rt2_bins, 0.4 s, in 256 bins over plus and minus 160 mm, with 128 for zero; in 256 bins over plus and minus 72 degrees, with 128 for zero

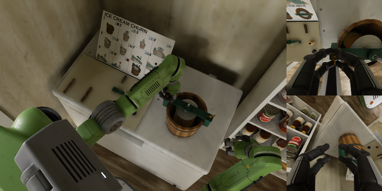R 573 -244 276, 27 36 -89, -80 60 0, 22, tips 18 -19 147, 18 19 147, -18 19 147, -18 -19 147. L 580 111 230, 0 0 -100, 20 -98 0, 0, tips 19 5 145, 18 -9 146, -18 -4 146, -18 9 146. Base. Camera 97 -167 1370, 32 29 -90, 66 -75 0

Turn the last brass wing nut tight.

0 128 128 128 128 128 128 211 128 128 128 128 128 128 128 128 128 128 128 128 128 129 138 128 128 145 251 128 143 134 128 106 138 128 107 139 128 150 139 128 128 128
